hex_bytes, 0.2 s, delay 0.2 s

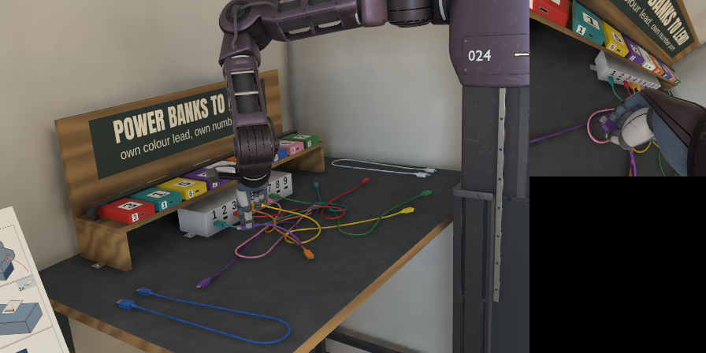R -68 404 1050, 0 100 0, -17 0 98, 11, tips 14 27 104, 20 51 105, 5 50 105, -8 36 47, -18 35 43. Base. Camera 1322, -2 29 96, 100 9 0

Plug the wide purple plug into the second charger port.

7B18D18048028009BAFFF800800800800800800800800800800800800800800800800800800
